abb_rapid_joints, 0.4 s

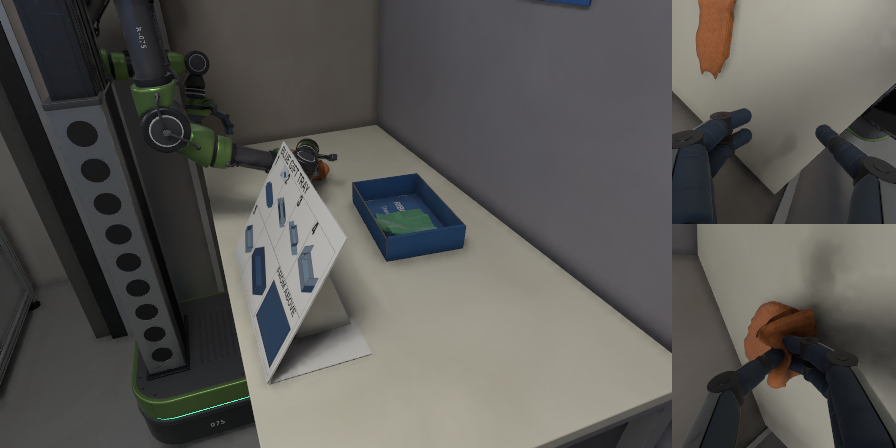R joints -4 -7 74 99 -66 66, 448 0 52, 27 70 -66, -24 -61 -75, 0, tips 0 -7 146, 12 7 147, -12 8 146. L joints 8 -49 133 16 -100 21, 189 204 113, 37 4 -93, -78 -52 -34, 66, tips 0 42 146, 12 -41 146, -12 -41 147. Torso joints 748. Base. Camera 156 -1223 625, 24 81 -53, 95 -30 -4
T_ROB_R: MoveAbsJ [-4.0,-7.3,74.5,99.3,-66.3,65.8], vmax, fine, tool0;
T_ROB_R: g_MoveTo 0.0;
T_ROB_R: Set_thumb [0.0,-7.1,145.7];
T_ROB_R: Set_index [11.5,6.7,146.7];
T_ROB_R: Set_middle [-11.5,8.3,146.0];
T_ROB_L: MoveAbsJ [8.5,-48.5,133.2,16.0,-100.0,20.7], vmax, fine, tool0;
T_ROB_L: g_MoveTo 66.0;
T_ROB_L: Set_thumb [0.0,42.0,145.7];
T_ROB_L: Set_index [11.5,-41.2,146.4];
T_ROB_L: Set_middle [-11.5,-40.9,146.5];
Set_torso [747.5];
Set_base [0.0,0.0,0.0];

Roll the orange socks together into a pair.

T_ROB_R: MoveAbsJ [-1.8,-4.5,64.4,106.1,-72.4,56.5], vmax, fine, tool0;
T_ROB_R: Set_thumb [0.0,15.6,133.3];
T_ROB_R: Set_index [11.5,-10.3,138.8];
T_ROB_R: Set_middle [-11.5,-7.0,139.3];
T_ROB_L: g_MoveTo 66.6;
T_ROB_L: Set_index [11.5,-41.3,146.3];
T_ROB_L: Set_middle [-11.5,-41.0,146.4];
Set_base [0.0,-0.1,0.0];
